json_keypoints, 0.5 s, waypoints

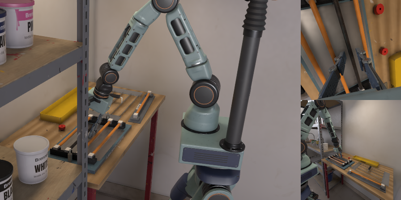R 485 -32 38, 32 -6 -95, 93 -18 32, 32. Base. Camera 124 1335 795, 7 -92 -39, -99 -11 7
{"arm": {"points": [446.8, -24.7, 151.8, 460.3, -27.2, 29.7, 509.0, -36.4, 46.5]}, "base": [0.0, 0.0, 0.000]}

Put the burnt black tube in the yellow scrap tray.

{"arm": {"points": [446.9, -24.8, 151.4, 475.6, -30.1, 34.6, 494.2, -33.6, 41.0]}}
